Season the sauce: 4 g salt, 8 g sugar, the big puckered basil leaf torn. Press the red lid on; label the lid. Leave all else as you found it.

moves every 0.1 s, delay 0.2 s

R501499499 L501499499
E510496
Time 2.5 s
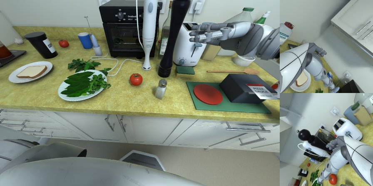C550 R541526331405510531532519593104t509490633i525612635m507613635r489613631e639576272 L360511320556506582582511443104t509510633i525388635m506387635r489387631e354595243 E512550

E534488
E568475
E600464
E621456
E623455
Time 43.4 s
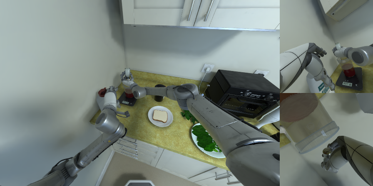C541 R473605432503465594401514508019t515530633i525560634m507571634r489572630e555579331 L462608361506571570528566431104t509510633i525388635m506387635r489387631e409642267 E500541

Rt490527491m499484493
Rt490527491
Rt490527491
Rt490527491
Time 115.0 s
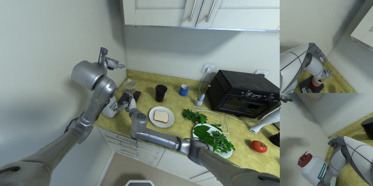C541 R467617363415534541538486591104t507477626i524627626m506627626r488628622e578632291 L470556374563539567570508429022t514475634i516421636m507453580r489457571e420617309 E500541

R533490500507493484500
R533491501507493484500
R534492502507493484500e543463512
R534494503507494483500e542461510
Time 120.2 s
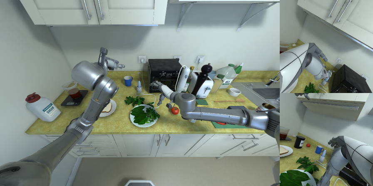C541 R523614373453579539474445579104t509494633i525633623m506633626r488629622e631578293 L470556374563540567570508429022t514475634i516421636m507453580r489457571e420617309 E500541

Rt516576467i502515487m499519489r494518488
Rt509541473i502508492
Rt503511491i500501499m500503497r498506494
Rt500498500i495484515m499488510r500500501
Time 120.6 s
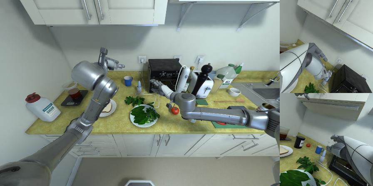C541 R523614373453579539474445579044t529598608i528654606m505663613r482653609e631578293 L470556374563540567570508429022t514475634i516421636m507453580r489457571e420617309 E500541

Rt497483499i490451531m499444523r501469520
Rt495465490i491416529m500399501r505413515
Rt495456479i495417513m502405462r507396472
Rt496460479i500446502m503444447r507426447
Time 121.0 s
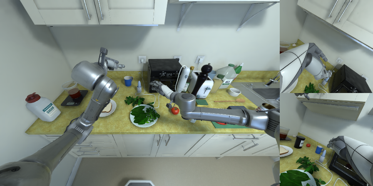C541 R523614373453579539474445579002t527590611i518613634m504603635r483616629e631578293 L470556374563540567570508429022t514475634i516421636m507453580r489457571e420617309 E500541

Rt497466474i503462498r503474455
Rt497468472i504470497
Rm500498496r500500493
Rt498471466i503479496m500499498r500501495 L499500498500501501500
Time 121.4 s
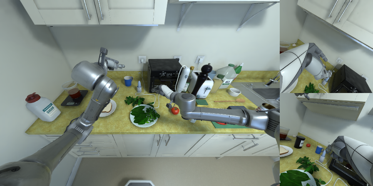C541 R523614373453579540474445579000t524577624i514581639m507548582r489543576e631578293 L470556374563540567570508429022t514475634i516421636m507453580r489457571e420617309 E500541

R498500500500499498500i502485496 L500504497500503505500
R496501500499497497500t499493494 L501509496501506509500
R495501501498496496500t500497497 L502514495501509512500
R494502501498496496500t500499497i500498499 L502516494501510514500
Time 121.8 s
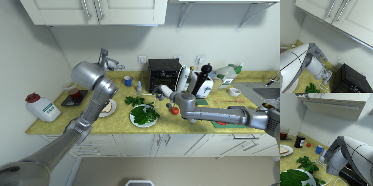C541 R523614374454580538471446579000t522548590i518557634m507547580r489544571e631577294 L471558373563544564566513426022t514475634i516421636m507453580r489457571e417618308 E500541

R494502502498496495500i500498500 L503516494501511516500
R494503501498495495500 L504517494501512516500
R493503502498494494500i500498501 L504517494501512516500e473496491
R493503502498494494500i500498500 L504517494501511516500e474494493
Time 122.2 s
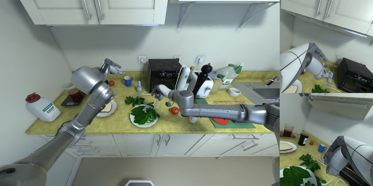C541 R521616374457584534464450579000t522547587i518555634m507547580r489544571e630574297 L472565371562555557552525419022t514475634i516421636m507453580r489457571e410618305 E500541

R493503502498494494500t500501500i500502501 L504517494501511516500e476493494
R493503502497494494500i500499500 L504517494501512516500
R493503502497494494500 L504517494501512516500
R493503502498494493500 L504517494501511515500
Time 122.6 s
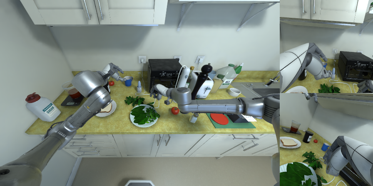C541 R519618376462588527452456576000t522547587i518554635m507547580r489544571e626565303 L474574369555569547529537412022t514475634i516421636m507453580r489457571e398615302 E500541

R493504502498494493500 L505517493501511515500
R494503502497495494500i500499500 L505516493501511516500
R494503502497495494500 L505517494501512516500
R493503502498494494500 L506517494501512516500
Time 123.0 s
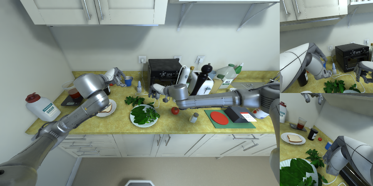C541 R516620377468592520443464573000t522547587i518553635m507547580r489544571e622557309 L476582366545580541505543410022t514475634i516421636m507453580r489457571e392611301 E500541

R493503502498494494500 L506517494501511516500
R494503502498494494500 L506517493501511516500
R493503501497494494500 L506517493501511515500
R493504501497495494500 L505517493501511516500e491485505
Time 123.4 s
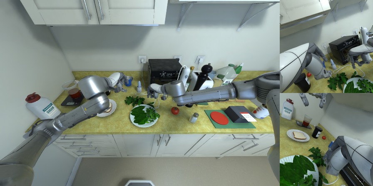C541 R514622378474595515434471569000t522547587i519552635m507547580r489544571e616549314 L478590364531588536481543412022t514475634i516421636m507453580r489457571e387606301 E500541

R493504502498495493500 L505518493501511516500e493484506
R493504502498494493500 L506518494501511516500
R494503502498494494500 L506518494501512515500
R494503502497494494500 L506518493501512516500
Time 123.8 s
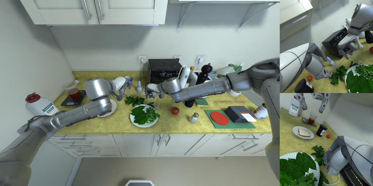C541 R512624379482598510426480564000t522547587i519552635m507547580r489544571e608540319 L480598362516593534458537417022t514475634i516421636m507453580r489457571e385601304 E500541

R493504502497494494500 L506517493501511516500
R493504502498494494500 L506517493500511516500
R493505501498495494500 L506518493500511516500
R494507501498495493500 L507519493501511516500
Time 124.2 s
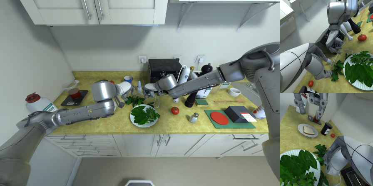C541 R509626380489599505420488558000t522547587i519552635m507547580r489544571e598532324 L481606359500594534438526426022t514475634i516421636m507453580r489457571e385596307 E500541

R494510502498494493500 L507519492501511515500
R494514502498495494500 L506523492501511515500
R495518501498496496500 L506531493501511515500
R497520499 L506540494501510514500
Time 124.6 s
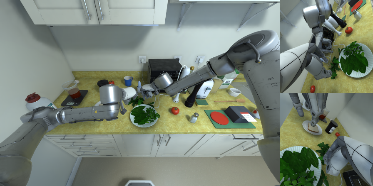C541 R507631381498600501415498552000t522547587i519552635m507547580r489544571e586527327 L483614357484592537423512437022t514475634i516421636m507453580r489457571e388594310 E500541

R500519499500499499500 L505548495500506510500
R501517499 L503551497500503505500e503521489
R500515499 L501546498
R500512498 L499534498
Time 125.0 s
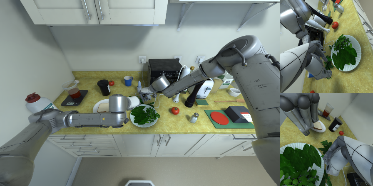C541 R506639381500600500414500550000t522547587i519552635m507547580r489544571e583532329 L485633355474588539416500445022t514475634i516421636m507453580r489457571e391600308 E500541

R500506498 L499518498
hold
L501499499
hold
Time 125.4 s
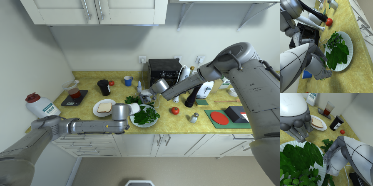C541 R507642381500600500414500550000t522547587i519552635m507547580r489544571e584536330 L485642355474588539416500446022t514475634i516421636m507453580r489457571e391605305 E500541

hold
L500499499
R499499499
hold
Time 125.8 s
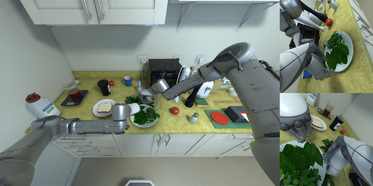C541 R506642381500600500414500550000t522547587i519552635m507547580r489544571e584536330 L485642355475588539416500446022t514475634i516421636m507453580r489457571e391605305 E500541

R500500499
hold
hold
R501513498 L500509499500501500500t500501500i500499501
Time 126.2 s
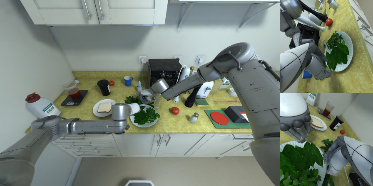C541 R506643381500600500414500550000t522547587i519552635m507547580r489544571e584536330 L485642355475588539416500446022t514475634i516421636m507453580r489457571e391605305 E500541

R501527497 L501519499t499504500i500495501
R502534497 L501525500500502500500t499508500i500492500
R502531497 L501524500
R501524497 L501520499
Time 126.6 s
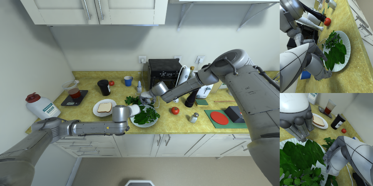C541 R507651381500600500414500550000t522547587i519552635m507547580r489544571e584545331 L485649356475588540415500447028t514479634i516417637m507453580r489457571e391608303 E500541

R501517497 L501514498501501500500i500500499
R501510498 L500510499i500501500
R500508498 L500508499500501500500i500501500
R500507498 L501506499
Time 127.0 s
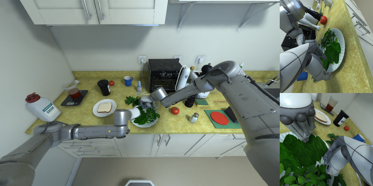C541 R507660380500600500414500550000t522547587i519552635m507547580r489544571e585553331 L485656355475588540415500448034t513483634i516414636m507453580r489457571e391611300 E500541

R501507499 L500506499
Li500501500
hold
Ri500502501 L501500500
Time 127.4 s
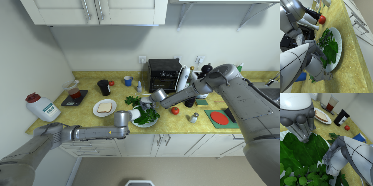C541 R507661381500600500414500550000t522547587i519550634m507547580r489544571e585555331 L485658356476588540414500448034t513483634i516414636m507453580r489457571e391612300 E500541

hold
hold
Ri499503501
hold
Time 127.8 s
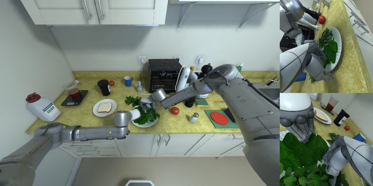C541 R507661381500600500414500550000t522547587i519550634m507547580r489544571e585555331 L485658356476588540414500448033t513483634i516415636m507453580r489457571e392612300 E500541

Ri499504501
hold
hold
Ri499505502 L500502499
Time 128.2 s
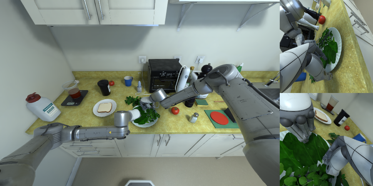C541 R507661381500600500414500550000t522547587i519550634m507547580r489544571e585555331 L485658356476588540414500448033t513483634i516415636m507453580r489457571e392612300 E500541

L500505499
R502504498 L500507499
L500506500
Ri499503501 L500504499
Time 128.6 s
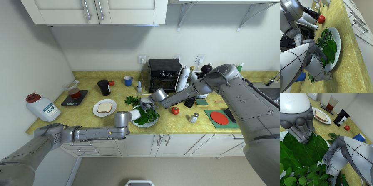C541 R507661381500600500414500550000t522547587i519551634m507547580r489544571e585555331 L485660356476588540414500448033t513483634i516415636m507453580r489457571e392613299 E500541

L499501498
L496500497e495496500
Ri499505501 L493500496
L492500495i501502499
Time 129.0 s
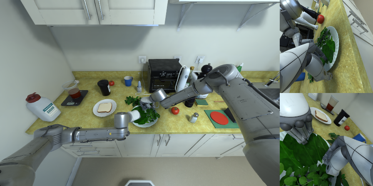C541 R507661381500600500414500550000t522547587i519551634m507547580r489544571e585555331 L484661355476588540414500448034t513483634i516414636m507453580r489457571e391613298 E500541

Ri499504501 L492500494
Ri498509503 L492498494
L492497495i500502500
Ri499507502 L492496495
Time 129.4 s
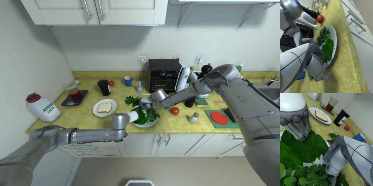C541 R507661381500600500414500550000t522547587i519551634m507547580r489544571e585555331 L481661353476588540414500449033t513483634i516415635m507453580r489457571e388613297 E500541

Ri499504501 L493497495
Ri499504501 L495498497
Ri499507502 Li501503500
Li501504500
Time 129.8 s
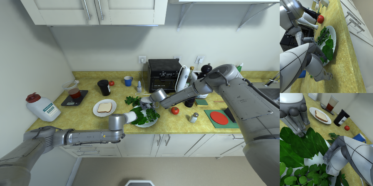C541 R507661381500600500414500550000t522547587i519552634m507547580r489544571e585555331 L478660352476588540414500449034t513483634i516414635m507453580r489457571e385612295 E500541

hold
Li501505500
Ri499502501
Ri498507502
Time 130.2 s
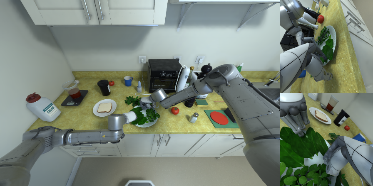C541 R507661381500600500414499550000t522547587i519552634m507547580r489544571e585555331 L478660352476588540414500448034t513483634i516414635m507453580r489457571e385611295 E500541

Ri499505501 Lt500501500i501503500
Ri499503500 L499499499t500497500i500501500
Ri499505501 L498499499t501494500i500501500
Ri500499500 L497498498t501495500i500501500
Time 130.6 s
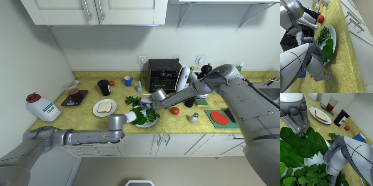C541 R507661381500600500414500550000t522547587i519552634m507547580r489544571e585555331 L478660352476588540414500448034t513483634i516413635m507453580r489457571e385611295 E500541

Ri500497500 L497497498t500492498i501512499m500500499r500500499
Ri501496499 L498497498t500501500i500502500m500500501r501500500
Ri500499500 L499498498t500499500i500504500m500500501r501500500
Ri501496498 L499499498t500499501i500499500m500500501r500500501
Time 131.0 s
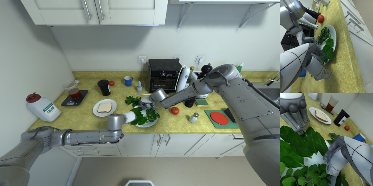C541 R507661381500600500414500550000t522547587i519550634m507547580r489544571e585555331 L477659351476588540414500448025t514476633i516417635m507453580r489457571e384611295 E500541

Lr499500500
Ri501496498 Lt500494499i501508499m500500499
Ri500498500 Lt502480495i503524496m500500497r500500497
Ri500499500 Lt503467488i504536489m500500496
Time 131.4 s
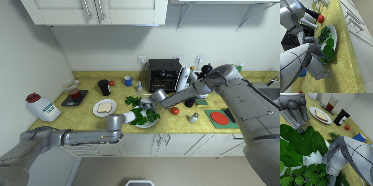C541 R507662380500600500414500550000t522547587i520544631m507547580r489544571e585556331 L477658351476588540414500448024t514474634i516416635m507453581r489457571e383610294 E500541

Lt503467487i505537487r500500497
Ri500499499 Lt501480492i504525491m500500497r500500497
Ri500501500 Lt495525507i498481506m500500502r500500503
Ri499503501 Lt494530507i497477506m500501504
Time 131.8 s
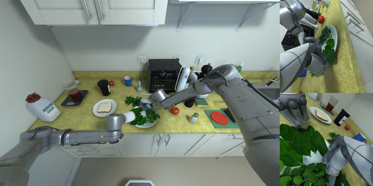C541 R507662380500600500414500550000t522547587i520542630m507547580r489544571e585556331 L477658351476588540414500449000t519451628i518441630m507453576r489456568e383610294 E500541

Lt496523505i497474506m500501504
Lt499505500m500500502
Li499486502
Lt500498499i499492500
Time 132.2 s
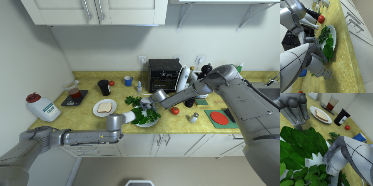C541 R507662381500600500414500550000t522547587i520543630m507547580r489544571e585556331 L477658351476588540414500448022t514476635i516422636m507454580r489457571e383610294 E500541

hold
Li499495499
Ri499502501 Li500496500
Li500497500
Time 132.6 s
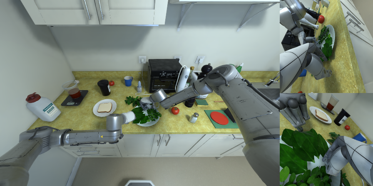C541 R507662381500600500414500550000t522547587i520542630m507547580r489544571e585556331 L477658351476588540414500448021t515474634i516420636m507453580r489457571e383610294 E500541

Li500498500
L501499500500500499500i500499500
L500496499502501495500
L499494499503501490500i500499500
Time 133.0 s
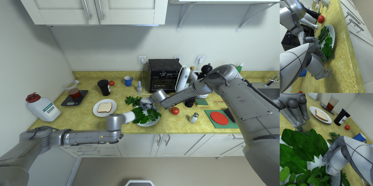C541 R507662380500600500414500550000t522547587i520542630m507547580r489544571e585556331 L477658351476588540414500448021t515474634i516421636m507453580r489457571e383610294 E500541

L498494498504500486500i500502500
L498495498505500483500i500504500
L498498499506500482500i500504500
L498500499506500481500
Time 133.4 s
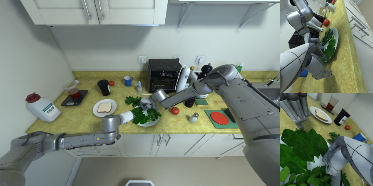C541 R507662380500600500414500550000t522547587i520542630m507547580r489544571e585556331 L477656351493589545416518449021t515474634i516421636m507453580r489457571e377613285 E500541

Ri500501501 L499502499505500481500
L499503498505500482500
L499502498505500484500
Ri499502501 L499502499504499487500
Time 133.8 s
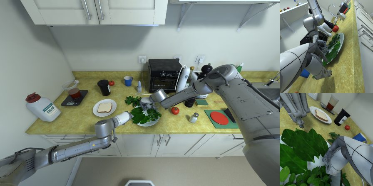C541 R507662380500600500414500550000t522547587i521542630m507547580r489544571e585556331 L477656351515585550424543451020t515474634i516423636m507453580r489457571e376622268 E500541

Ri499503501
hold
Ri499503501 L501499500501500500500
Ri499503502
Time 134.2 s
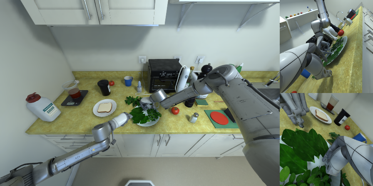C541 R507662381500600500414500550000t522547587i520542630m507547580r489544571e585556331 L477657351524581553430553452020t515474634i516423636m507453580r489457571e378627260 E500541

hold
Ri499504502
Ri499503501
Ri499504501
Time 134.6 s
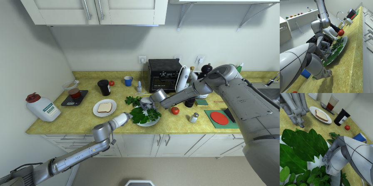C541 R507662381500600500414500550000t522547587i520542630m507547580r489544571e585556331 L477657351524581554430553453020t515474634i516423636m507453580r489457571e378628259 E500541

Ri499505502 Lt500499500i500503500e499498505
L506498497498497503500t501496500i500506500
L512497496495493507500t501492500i500506500
L516499499493492509500t501496500i500506500
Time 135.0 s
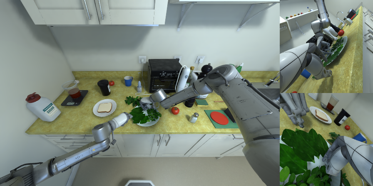C541 R507662381500600500414500550000t522547587i520542630m507547580r489544571e585555331 L478657351522582553430551451017t515473634i516426636m507453580r489457571e378627261 E500541

L515501505492494510500t501496500i501506500
L513502508492497509500t500497500
L511501508493499508500t500493498i501509497m500500499r500500499
L508502505495500506500t500501500i500501500m500499500r500500499
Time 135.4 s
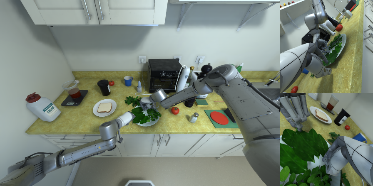C541 R507662381500600500414500550000t522547587i520543630m507547580r489544571e585555331 L483657352507589546429537440008t516467634i517433636m507453580r489457571e383626274 E500541

L505502503498500504500t499500500i500501500r501500500
L503503501499500502500t500492498i501508498m500500499r500500499
Ri499504502 L501504500t502482494i503518493m500500496r500500497
L499503499t500501501i499497501m500500501r500500501
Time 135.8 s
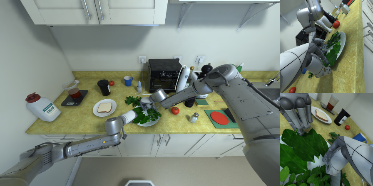C541 R507662380500600500414500550000t522547587i520543630m507547580r489544571e585555331 L485659354502591542427529439003t516464634i517438635m507453580r490457571e386624280 E500541

L498502497i499494502m500500502r500500502
L497501496t499504502i499493502m500500502
L496499497i499495501
L496498497i500497500
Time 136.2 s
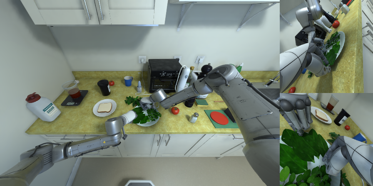C541 R507662381500600500414500550000t522547587i520543630m507547580r489544571e585555331 L484659353502591542427529439005t516464634i517434636m507453580r489457571e386624280 E500541

L496498497
L498498497t500499499i500501499
Li500502500
Li500502500
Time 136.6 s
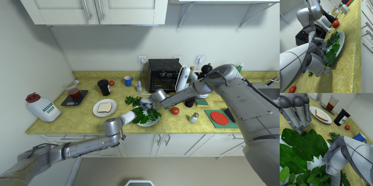C541 R507662380500600500414500550000t522547587i520542630m507547580r489544571e585555331 L483659352502591542427529439006t516465635i517432636m507453580r489456572e384624279 E500541

hold
hold
hold
L501497499504499496500
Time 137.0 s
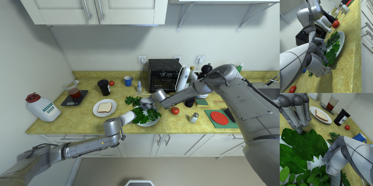C541 R507662380500600500414500550000t522547587i520542630m507547580r489544571e585555331 L483659352502591542427529439005t516464634i517434636m507453580r489456572e384624279 E500541

L502495499508498491500
Ri499505502 L503494499510499489500
L505494500510500489500
L505496502509500490500e510517475
